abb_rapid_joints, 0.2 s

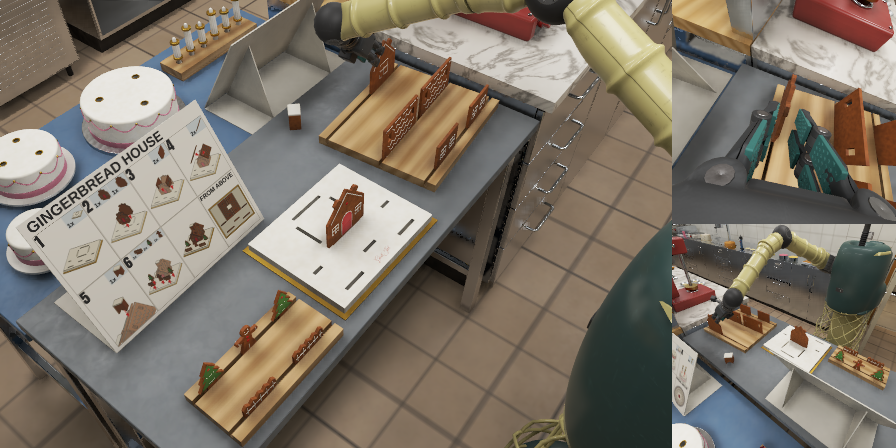R joints 117 6 23 61 107 74 114, 1004 -286 153, 17 -67 -72, -97 -24 0, 24. Torso joints 601. Camera 65 692 1082, 48 -44 -76, -68 -73 -1
MoveAbsJ [117.3,5.9,23.4,60.5,107.4,73.8,113.6], vmax, fine, tool0;
g_MoveTo 24.1;
Set_torso [601.0];

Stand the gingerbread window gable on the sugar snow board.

MoveAbsJ [116.1,6.2,21.6,60.2,107.4,71.6,113.5], vmax, fine, tool0;
